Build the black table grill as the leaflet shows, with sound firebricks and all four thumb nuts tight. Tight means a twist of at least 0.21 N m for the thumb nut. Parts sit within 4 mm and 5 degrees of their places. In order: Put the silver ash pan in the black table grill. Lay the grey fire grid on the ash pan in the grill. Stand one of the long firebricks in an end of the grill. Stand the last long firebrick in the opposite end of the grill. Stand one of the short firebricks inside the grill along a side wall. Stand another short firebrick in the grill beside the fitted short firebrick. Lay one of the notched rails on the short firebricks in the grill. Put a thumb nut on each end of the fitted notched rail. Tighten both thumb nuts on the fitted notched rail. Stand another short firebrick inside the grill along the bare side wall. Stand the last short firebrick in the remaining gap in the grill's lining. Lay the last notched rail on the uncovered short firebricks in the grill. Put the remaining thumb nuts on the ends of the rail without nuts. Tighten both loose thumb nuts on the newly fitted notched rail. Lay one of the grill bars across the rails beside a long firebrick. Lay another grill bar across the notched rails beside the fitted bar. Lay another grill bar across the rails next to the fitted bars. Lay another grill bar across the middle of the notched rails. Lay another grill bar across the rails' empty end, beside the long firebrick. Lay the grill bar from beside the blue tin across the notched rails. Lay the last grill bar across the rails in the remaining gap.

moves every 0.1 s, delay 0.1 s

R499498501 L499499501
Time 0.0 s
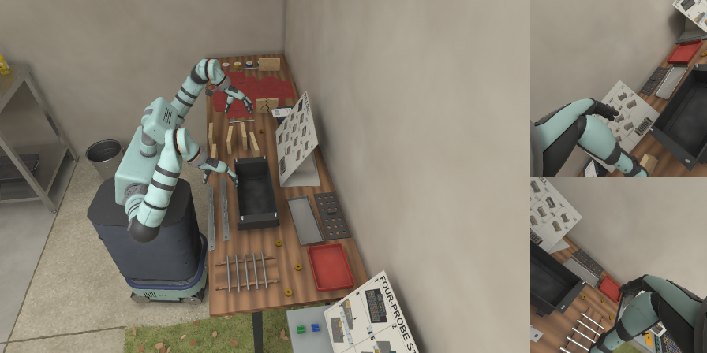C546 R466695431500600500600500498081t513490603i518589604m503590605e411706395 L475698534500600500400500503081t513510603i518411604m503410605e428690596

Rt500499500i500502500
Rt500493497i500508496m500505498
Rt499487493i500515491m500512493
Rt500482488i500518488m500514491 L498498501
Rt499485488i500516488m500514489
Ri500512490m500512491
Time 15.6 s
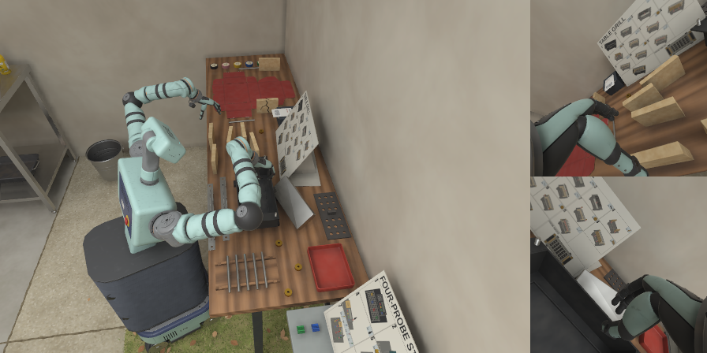C546 R502746486503600497599498516022t513518604i518556605m504550605e489713410 L433744593500600500412500453081t513510603i518411604m503410605e342723590

Rt500505500i500496500m500495500
Rt500505500i500496500m500495500
Rt500505500i500496500
Rt500505500i500496500
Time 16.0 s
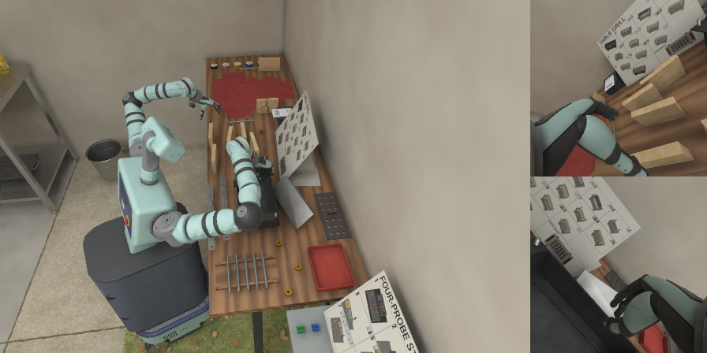C546 R502746486503600497599498516011t513524605i518551605m504544605e489713410 L433744593500600500412500453081t513510603i518411604m503410605e342723590

Rt500505500i500495500
Rt500505500i500495500
R505500498500498501500t500497500i500506500m500512500
R518501498500495504500t500490500i500513500m500514500
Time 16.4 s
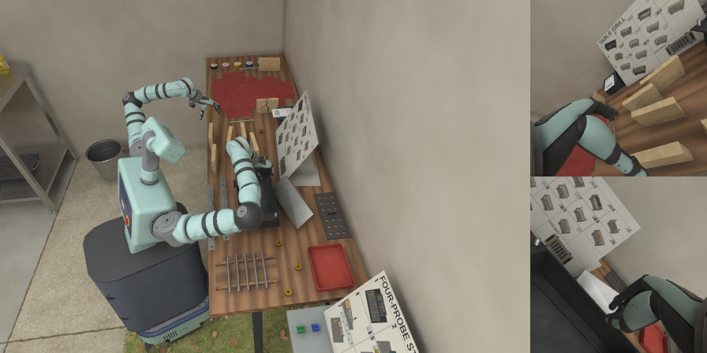C546 R502746486503600497599498516002t513529605i518546605m504542605e489713410 L433744593500600500412500453081t513510603i518411604m503410605e342723590

R530502499499492507500t500484500i500519500m500518500
R539504499498489509500t500482500i500520500m500517500
R542506499498488510500t500485500i500515500m500517500
R542508499499487510500
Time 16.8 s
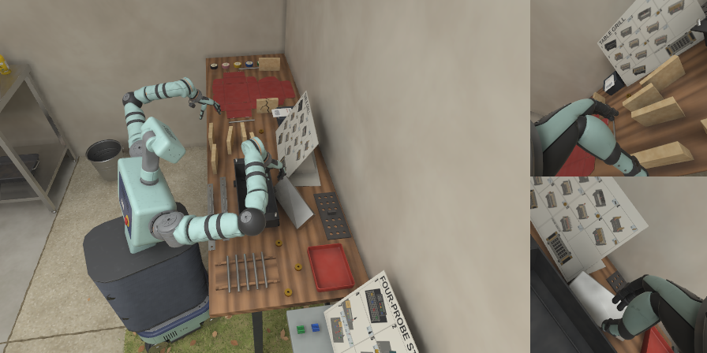C546 R514747486493600495596508527032t513516605i518563606m504560605e492720409 L433744593500600500412500453081t513510603i518411604m503410605e342723590

R541512500499489510500
R538518502498493509500
R534524503497497507500
R529528504497499507500
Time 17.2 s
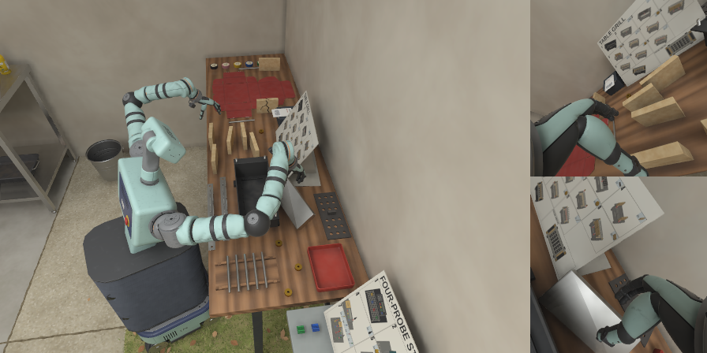C546 R532753487478597490588525541052t513507605i518571605m504571605e495729416 L433744593500600500412500453081t513510603i518411604m503410605e342723590

R522528504497500506500
R514525502497500505500
R507520501498500504500
R502518500498500504500
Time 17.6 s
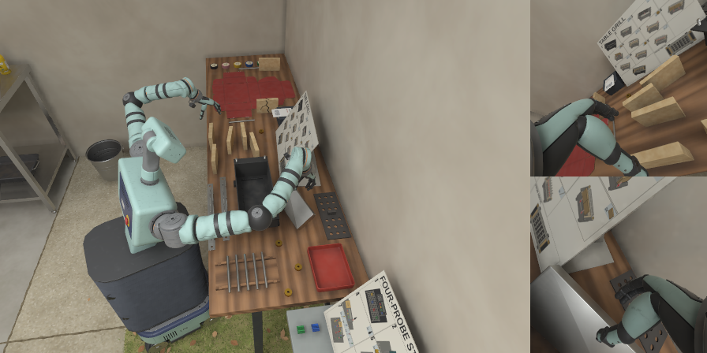C546 R542766489467593485584536540052t513507605i518572605m503572605e496735426 L433745593500600500412500453081t513510603i518411604m503410605e342723590

R499513499498500503500
R499506499
hold
hold
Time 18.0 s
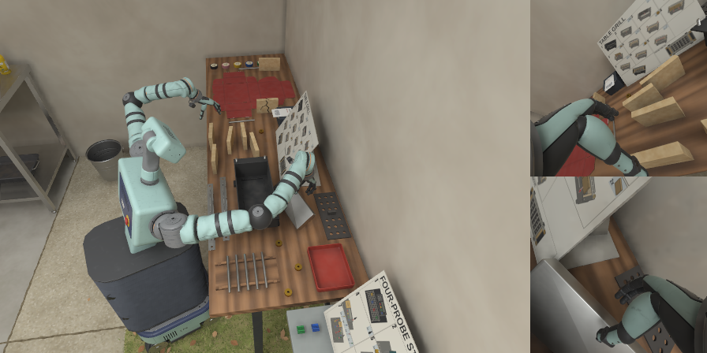C546 R543772489463591482582541539052t513507605i518572605m503572605e497738428 L433744593500600500412500453081t513510603i518411604m503410605e342723590

hold
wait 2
R498498498
hold
hold
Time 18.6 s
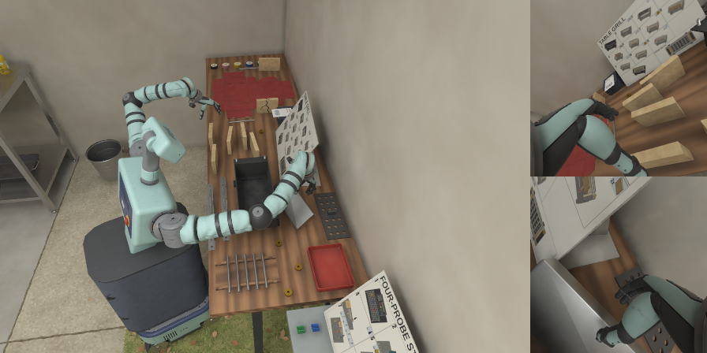C546 R543772489463591482582541539052t513507605i518572605m503572605e497738428 L433744593500600500412500453081t513510603i518411604m503410605e342723590

R499499499
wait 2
R496501497499500503500
R493504496497500507500
R492506495496500508500
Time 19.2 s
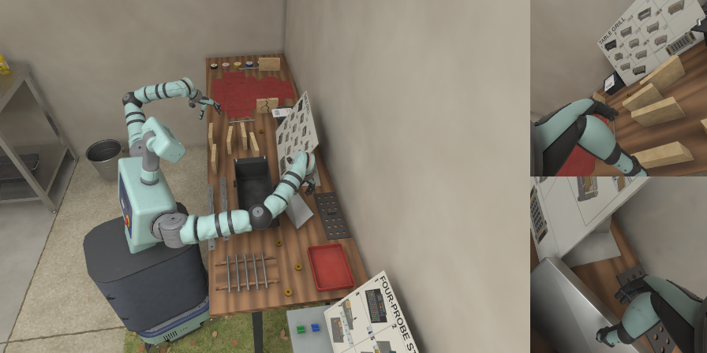C546 R542773488460590481581544539052t513507605i518572605m503572605e497738428 L433744593500600500412500453081t513510603i518411604m503410605e342723590

R492506495496500508500
R492506495496500508500
R492506495496500508500
R494503497
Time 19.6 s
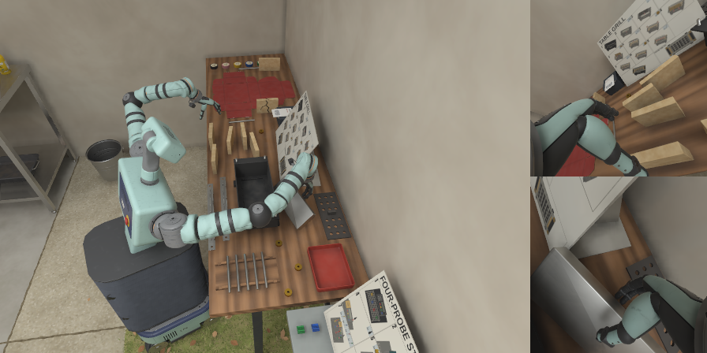C546 R538776486449583476575556536052t513507605i518572605m503572605e496739432 L433744593500600500412500453081t513510603i518411604m503410605e342723590

R497500498
R498499498500500500500
Rt500502500i500498500m500498500
Rt500505500i500495500m500495500
Rt500505500
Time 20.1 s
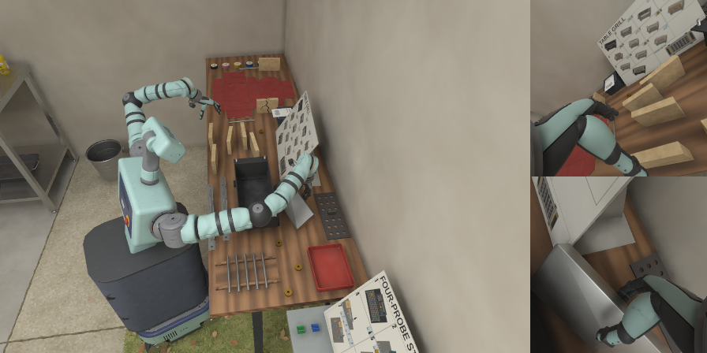C546 R537777486447581474573559535052t513507605i518571605m503571605e496739432 L433744593500600500412500453081t513510603i518411604m503410605e342723590

Rt500505500i500495500m500495500
Rt500504500i500495500m500495500
Rt500504500i500495500m500495500
Rt500504500i500495500m500495500
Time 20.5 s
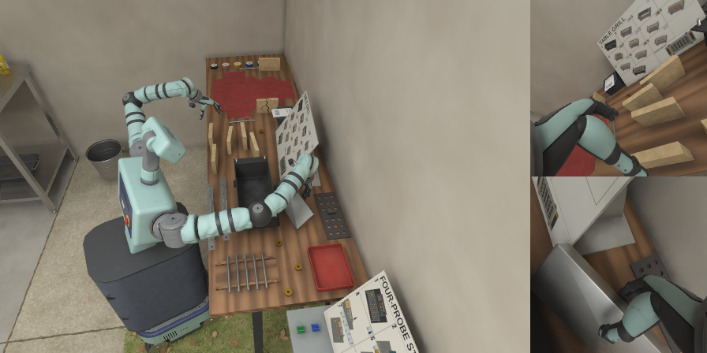C546 R537777486447581474573559535040t513512605i518565605m504565605e496739432 L433744593500600500412500453081t513510603i518411604m503410605e342723590

Rt500504500i500494500m500495500
Rt500504500i500494500m500495500
Rt500505500i500494500m500495500
Rt500505500i500494500m500495500
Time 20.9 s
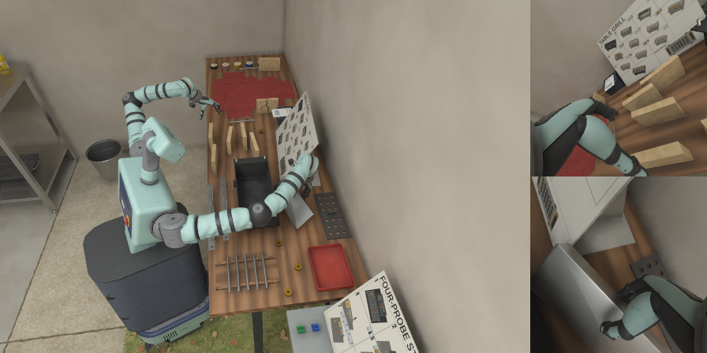C546 R537777486447581474573559535030t513517605i518559606m504559605e496739432 L433744593500600500412500453081t513510603i518411604m503410605e342723590

Rt499505500i500494500m500495500
Rt499505500i500494500m500495500
Rt500505500i500494500m500495500
Rt500503500i500499500m500495500
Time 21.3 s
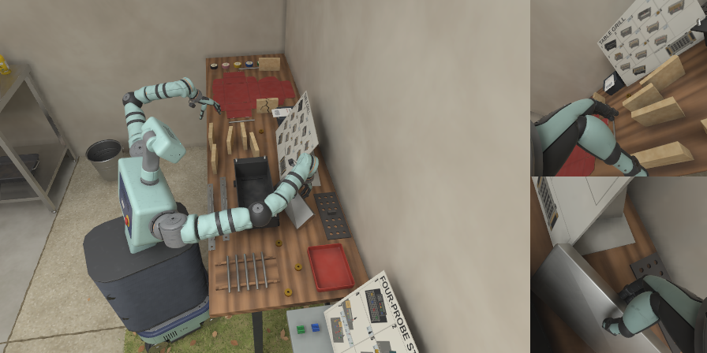C546 R537777486447581474573559535018t513522605i518552606m504553605e496739432 L433744593500600500412500453081t513510603i518411604m503410605e342723590

Rt500500499m500495500
Rm500495500
Rm500494499
Rm500494500
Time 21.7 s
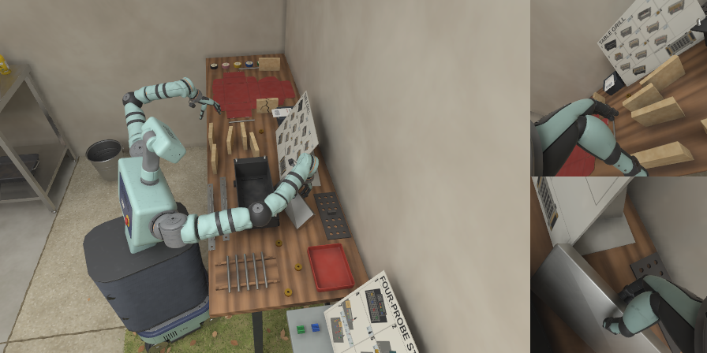C546 R537777486447581474573559535015t513522605i518552606m504548606e496739433 L433744593500600500412500453081t513510603i518411604m503410605e342723590

Rt500505499i500495498m500499499
Rt501511498i499492498m500500499
Rt501516496i499490496m500498497
Ri499492497
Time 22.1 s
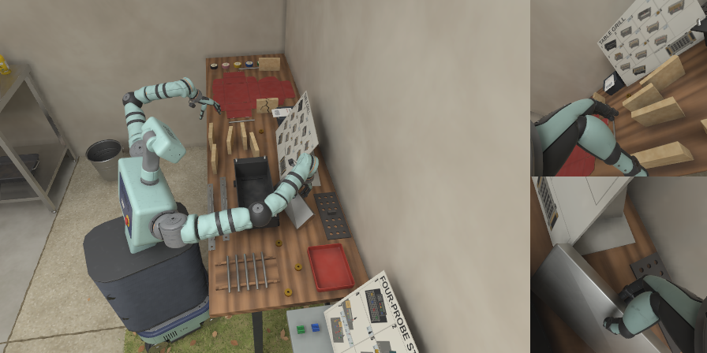C546 R537777486447581474573559535011t513524604i518549605m504544604e496739432 L433744593500600500412500453081t513510603i518411604m503410605e342723590

Ri500491497m500498499
Ri500493498
hold
hold
R503497494
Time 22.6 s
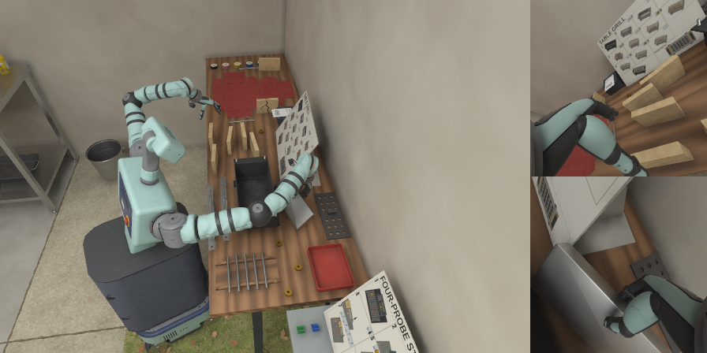C546 R537777486447581474573559535009t512524604i518548605m504543603e496739433 L433744593500600500412500453081t513510603i518411604m503410605e342723590

R507496489501500499500
R508495487501501498500
R508495486501501497500
R507495486502501496500
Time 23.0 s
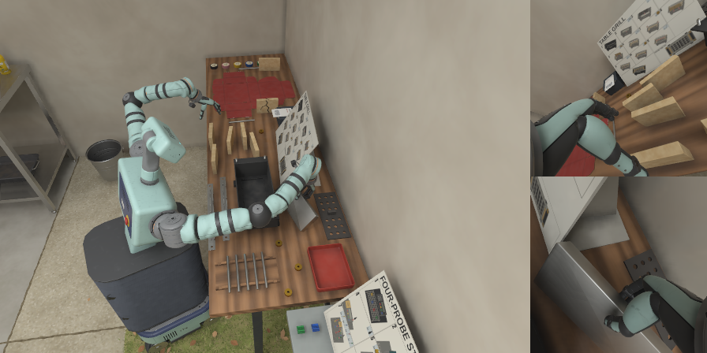C546 R540775482448582475574558534006t513526604i518548605m504542603e496739431 L433744593500600500412500453081t513510603i518411604m503410605e342723590

R506494487503502495500
R506493487503503492500
R506493487504504489500
R506493487505504488500t500510497i499494499m500498500
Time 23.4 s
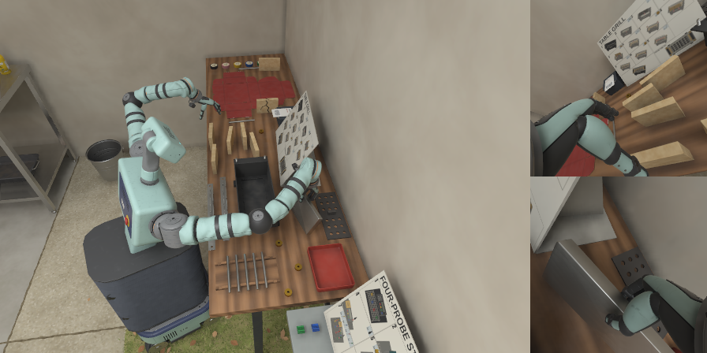C546 R544773477455587480581549533002t513529603i518545604m504542603e497738424 L433744593500600500412500453081t513510603i518411604m503410605e342723590

R505492488505504488500i500496499
R505492489505505488500m500496498
R504493489505505488500t500509497i500495498m501494497
R504493490505504487500
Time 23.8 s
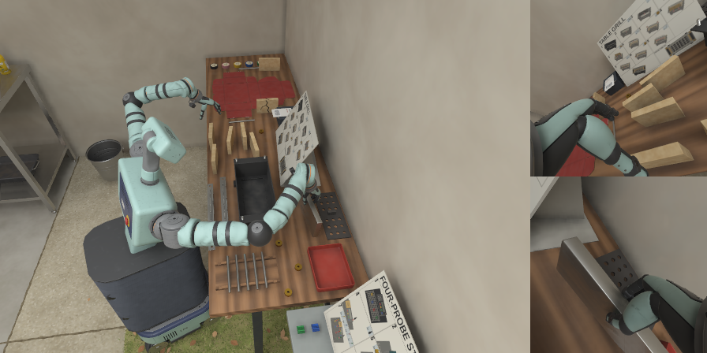C546 R547771472472595490590530530000t513530603i518544604m503543604e496738411 L433744593500600500412500453081t513510603i518411604m503410605e342723590

R504494490504504488500i499496499
R503495491504505488500
R503497491503505487500
R503497491503504487500
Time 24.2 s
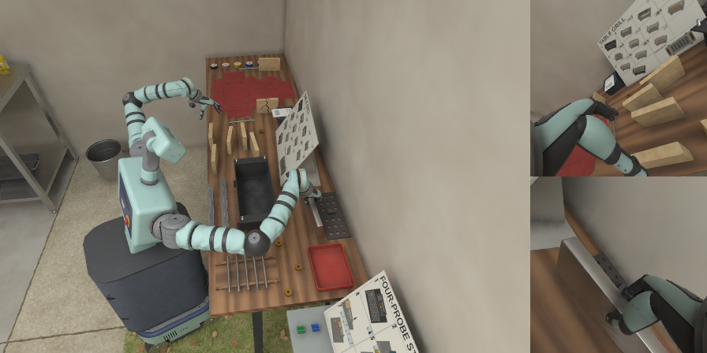C546 R550770469490599497596510525000t513530603i517544604m505542604e495739402 L433744593500600500412500453081t513510603i518411604m503410605e342723590

R502498492503504488500
R502499492503505488500
R501499493503504488500
R500498496502502493500
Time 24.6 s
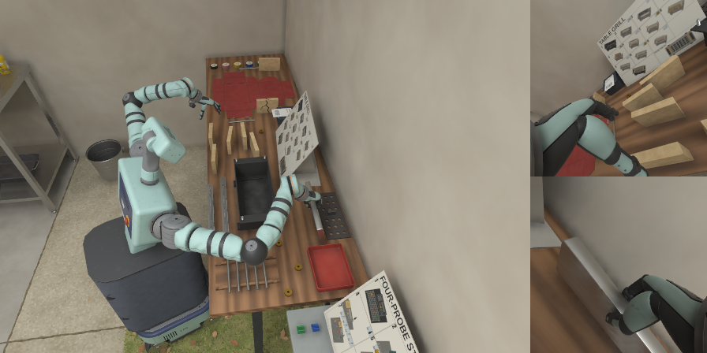C546 R552770466509600502598490518000t513530603i517543604m505542604e493740394 L433744593500600500412500453081t513510603i518411604m503410605e342723590

hold
R499498499t499510497m499494497
hold
R499498499500500499500
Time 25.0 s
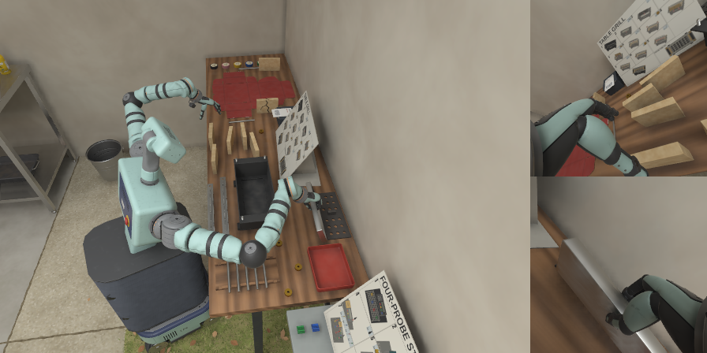C546 R552770465513599503598487517000t513530603i517543604m503541604e492740392 L433744593500600500412500453081t513510603i518411604m503410605e342723590

R498502500499498494500
R497505501499496490500
R496506501499496489500
R496506500500497490500
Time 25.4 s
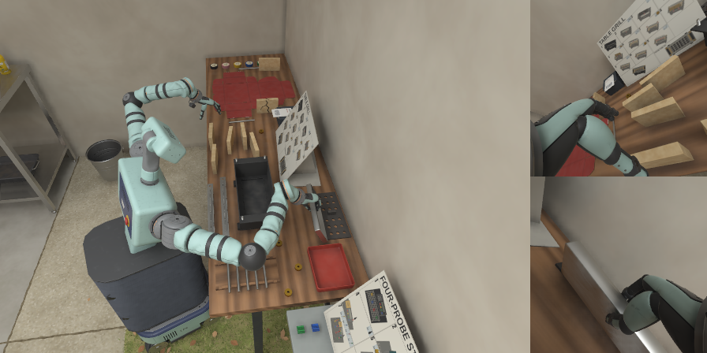C546 R552772466523597502595477521000t513529604i517543604m502540603e491742391 L433744593500600500412500453081t513510603i518411604m503410605e342723590

R496505499500498493500
R496504499500499495500t499509497i500498499m501496498
R497502499500500497500t500503499i500499500m501499499
Rt500499500i500501500m500501500
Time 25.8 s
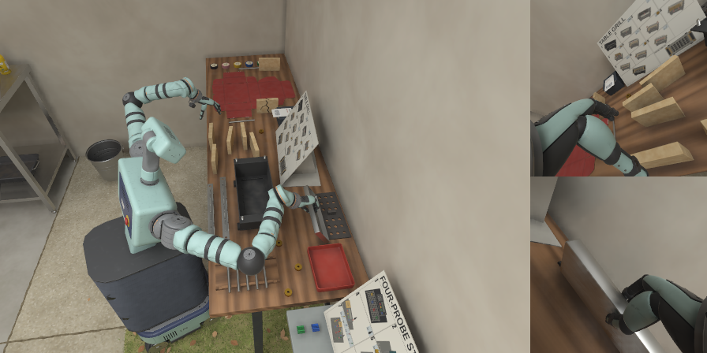C546 R551775466533594503592468523000t513529604i517543604m502541604e490744388 L433744593500600500412500453081t513510603i518411604m503410605e342723590

Rt500499500i500502500m500501500
Rt500498500i500503500m499502500
Rt500498500i500503500m499503500
R499498500t500495500i500507500m499507500
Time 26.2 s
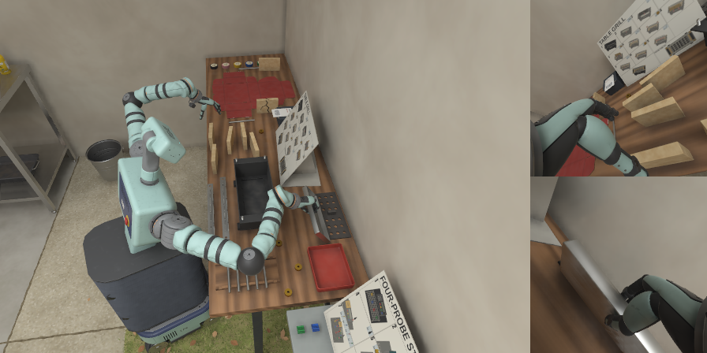C546 R551775465533594503592467523005t513526604i517545604m502542604e490744388 L433744593500600500412500453081t513510603i518411604m503410605e342723590

Rt500495500i500507501m500511501
Rt500495500i500507501
Ri501504501m501506501
R499498499501500500500t500495500i501505500m501505501
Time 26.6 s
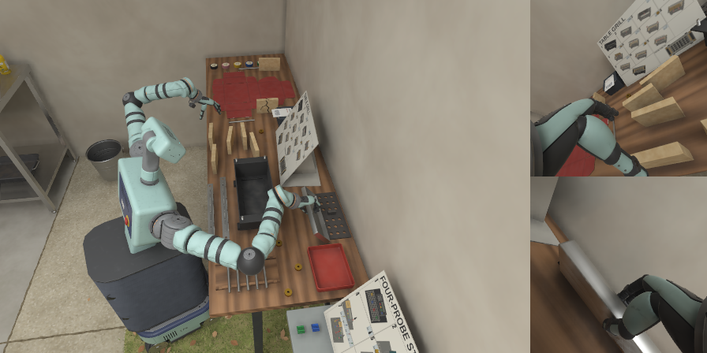C546 R551775466533594503592467523020t513520604i517553605m502553604e490744388 L433744593500600500412500453081t513510603i518411604m503410605e342723590

R496501499503501501500m501504501
R494503499504503502500t500495500i500504500m501504500
R495503498503504503500t500496500i500504500m501504500
R496502498501504503500t500495500i500505500m500505500
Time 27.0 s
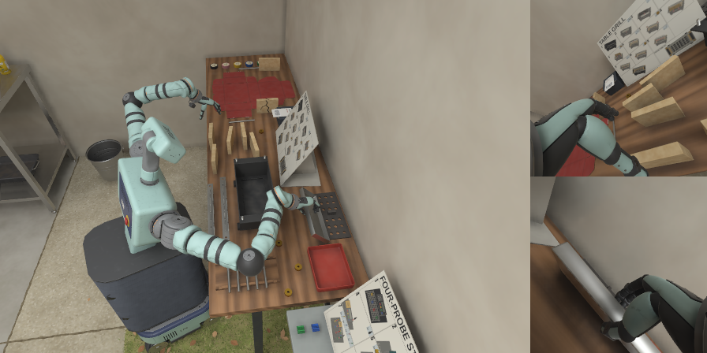C546 R550776466531595506593468519030t513515604i518557605m503557605e490744387 L433744593500600500412500453081t513510603i518411604m503410605e342723590

R497502499500504503500t500496499
R497502499499504503500t500495499i500505500m500505500
R497502499500503503500
R498502499500501503500t501495500i500505500m500505500
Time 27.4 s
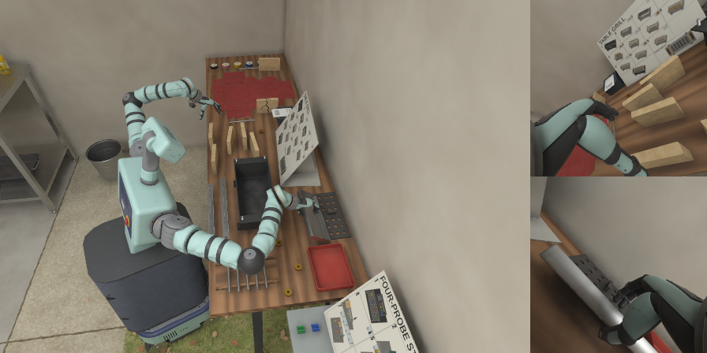C546 R548778465527596504595473514041t512509604i518563605m503563605e490745388 L433744593500600500412500453081t513510603i518411604m503410605e342723590

R498502498499500503500m500504500
R498503499499500503500t501495500i500505500m500505500
R498503499500500503500t500497500
R498503499500500503500t500496500i500505500m500505500
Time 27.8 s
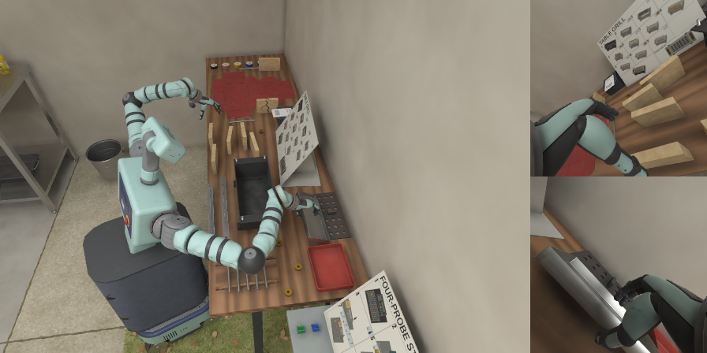C546 R548780465523597503596477513052t513503604i518568605m503568605e491745389 L433744593500600500412500453081t513510603i518411604m503410605e342723590

R498503499500500503500
R498503500500500503500t499498501i500503500m500503500
R498504499499500503500t499500501
R497505499499500503500t499502501
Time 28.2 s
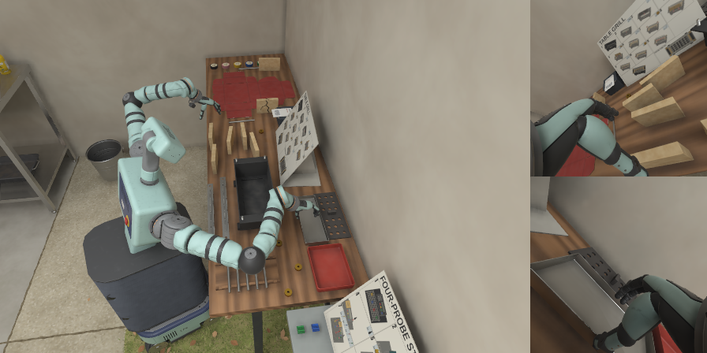C546 R547782465518598503597482514060t513499604i518572605m503572605e491745389 L433744593500600500412500453081t513510603i518411604m503410605e342723590

R497505499500500503500t500504500
R497504499500500503500t500505500
R496504499500500503500
R497505499500500503500t500503500
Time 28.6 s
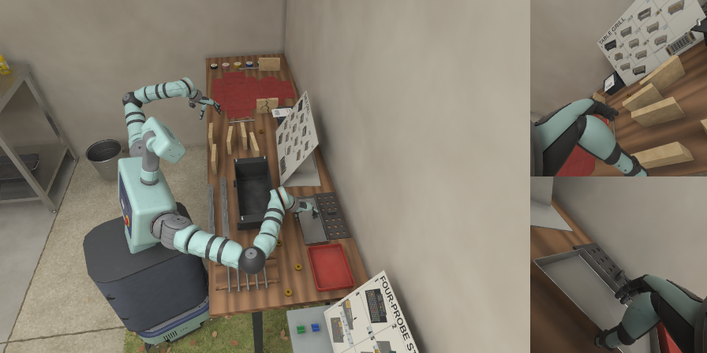C546 R546785465513599502598486514057t512503604i518572605m503572605e491746390 L433744593500600500412500453081t513510603i518411604m503410605e342723590

R497505499499500503500
R497505499499500503500t500497500i500504500m500504500
R497502499500500503500i500505500m500505500
R497499499500500504500m500505500
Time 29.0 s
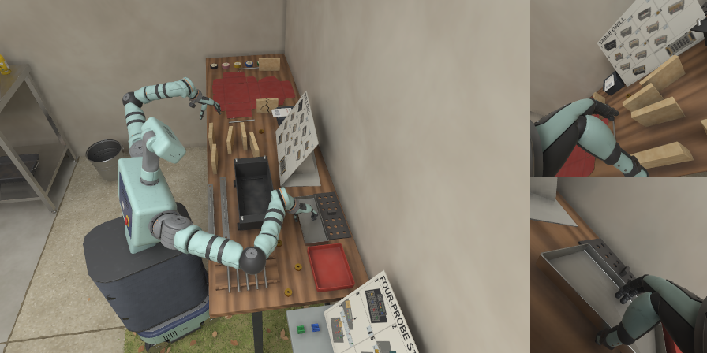C546 R545788465509600501599491514058t512504605i518574605m503574605e491747390 L433744593500600500412500453081t513510603i518411604m503410605e342723590

R497497499500500504500
R497498499500500503500
R498498499
hold
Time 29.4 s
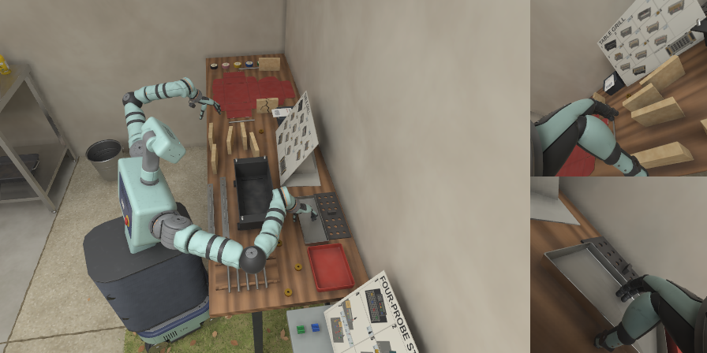C546 R544788464504600501599496514063t512501605i518577605m503578605e491746390 L433744593500600500412500453081t513510603i518411604m503410605e342723590

hold
R499491499t500497500i500503500m500502500
R500484499t500492500i500508500m500508500
R501484500t500487498i500513498m500513499
R503488500t500484495i500516495m500517496
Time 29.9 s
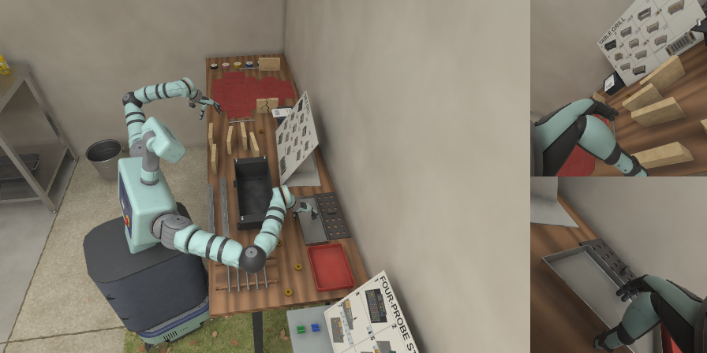C546 R544785464504600501599496514069t512498605i518580605m503580605e491745390 L433744593500600500412500453081t513510603i518411604m503410605e342723590

R505491500t501484492i500517491m500518492
R505494500t502485492i500514492m500515492
R505495500499500501500t500490493
R506496500
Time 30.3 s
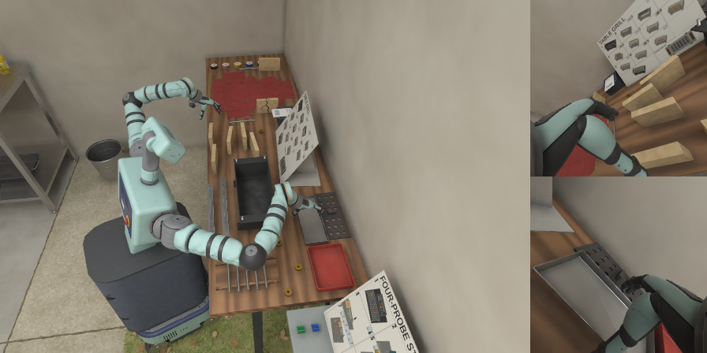C546 R546781465504600501599496514081t513480598i518599598m503600599e492744392 L433744593500600500412500453081t513510603i518411604m503410605e342723590

R506496500
R505496500
R505496500
R505496500
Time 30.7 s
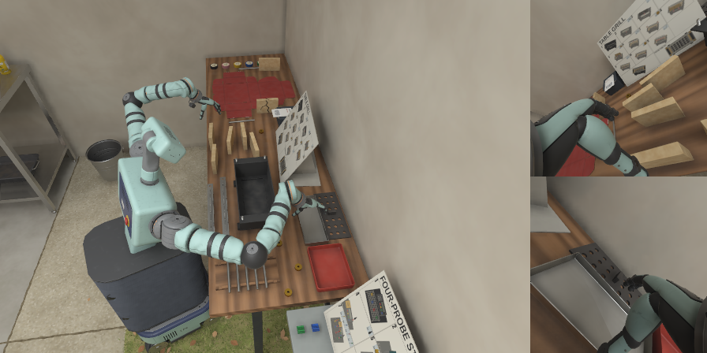C546 R549780465502600500599498514081t513475594i518603596m503604596e493744394 L433744593500600500412500453081t513510603i518411604m503410605e342723590

R503497500
hold
hold
hold
R499508499
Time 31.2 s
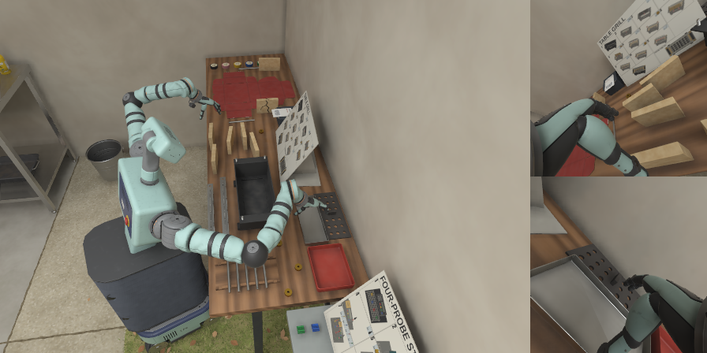C546 R551779465503600500599497514081t513475594i518603596m503605596e493744395 L433744593500600500412500453081t513510603i518411604m503410605e342723590

R500516499t500501501i500498501m500497502
R500519500m500498500
R500517499t500505503i499495503m500497501
R499509499t500502501i499500500m501500500
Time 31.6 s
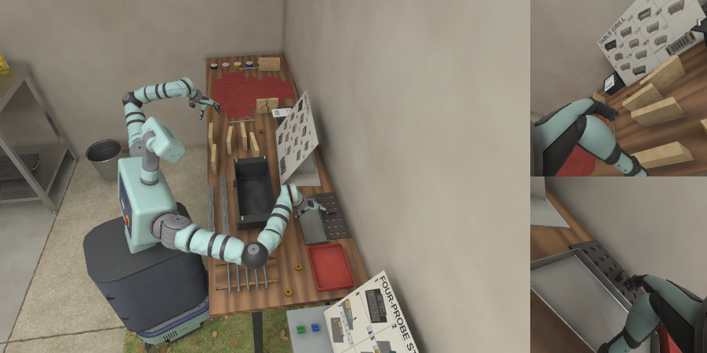C546 R551786465503600500599498514081t513475595i518602596m503603597e493747394 L433744593500600500412500453081t513510603i518411604m503410605e342723590

R499502499t500504502i500497501m500498501
Rt500499500i500501499m500500501
Rt500502501i500497501m500499500
Rt500499500i500501500m500499501
Rt500504502i500498502m500495503
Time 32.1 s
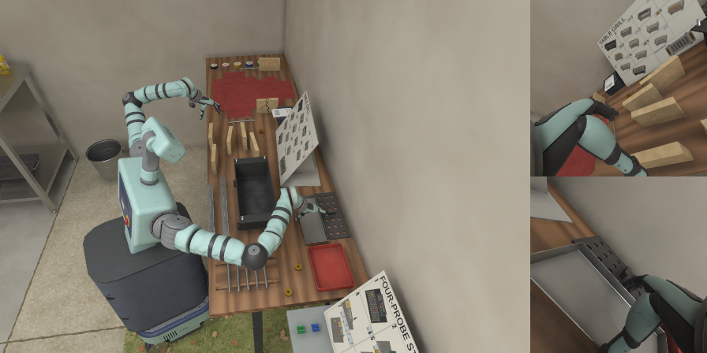C546 R551788465503600500599497514081t513479597i518599597m503601598e493748394 L433744593500600500412500453081t513510603i518411604m503410605e342723590

Rt500503502m500496503
Rt500504502i500497502m500496503
Ri500496503m500496503
Rt500502501i500496503m500496503
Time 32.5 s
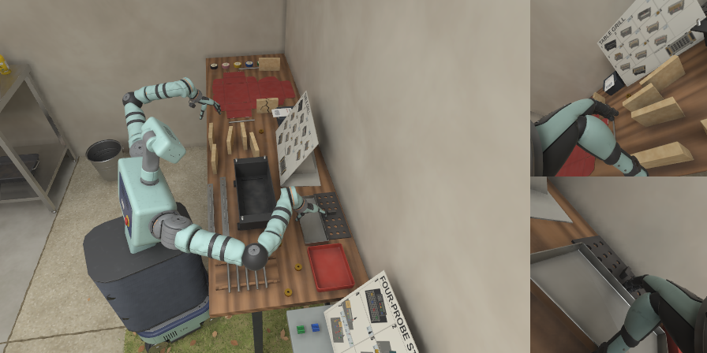C546 R551788465503600500599497514081t513482599i518597599m503597601e493748394 L433744593500600500412500453081t513510603i518411604m503410605e342723590

Ri500496503m500495503
Rt500502501i500499500m500494502
Rt501500500i500495502m500498500
Rt500507502i500491503m500497500
Rt500514504i500487504m500495500
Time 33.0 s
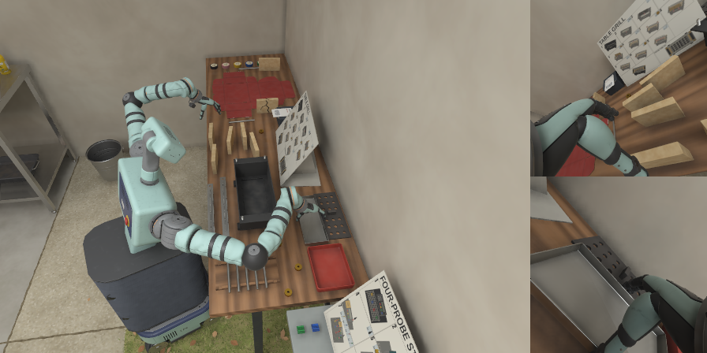C546 R551788465503600500599497514081t513484600i518594602m503593603e493748394 L433744593500600500412500453081t513510603i518411604m503410605e342723590

Rt500517505i500486504m500493501
Ri500485505m500492502
Rt500516504
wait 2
R499497500
R499492500
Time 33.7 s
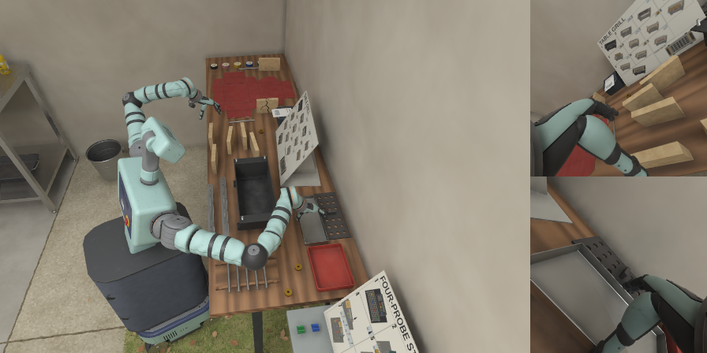C546 R551788465503600500599497514081t513486601i518594602m503593604e493748394 L433744593500600500412500453081t513510603i518411604m503410605e342723590

R498483499
R494473499
R486462499500500499500
R479455499
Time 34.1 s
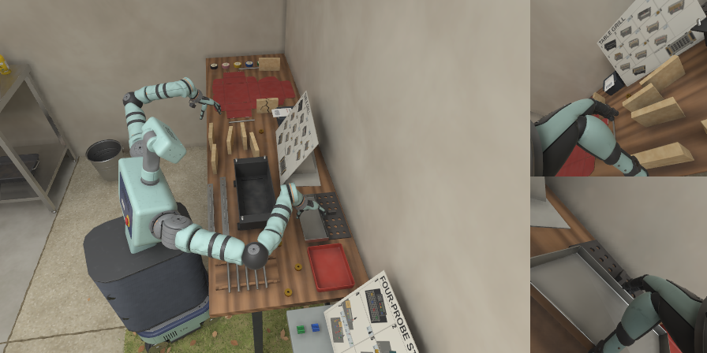C546 R550782465503600500599497514081t513486601i518594602m503593604e493745394 L434744593500600500412500453081t513510603i518411604m503410605e342723590

R473454500
R467458502499500499500
R462463503
R459466504499500499500
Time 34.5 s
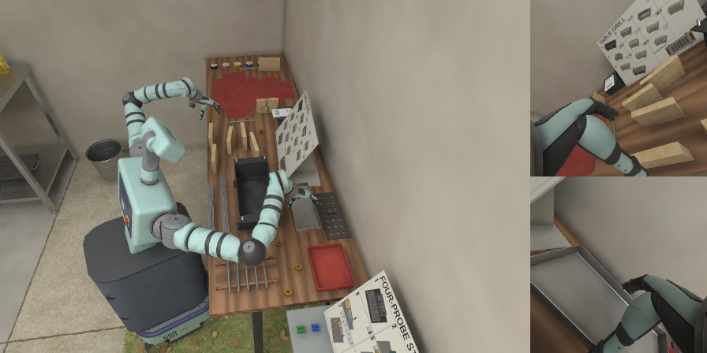C546 R539764465505600500599495514081t513486601i518594602m503593604e491736392 L433744593500600500412500453081t513510603i518411604m503410605e342723590

R456470506
R453475509
R452480513499500499500
R452486516
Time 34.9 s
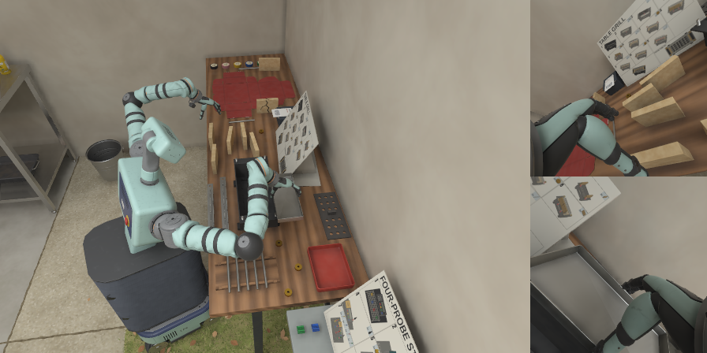C546 R520752468506600499599494514081t513486601i518594602m503593604e489727392 L433744593500600500412500453081t513510603i518411604m503410605e342723590

R453494521
R456503525500500500500
R464515528499500499500
R472526528
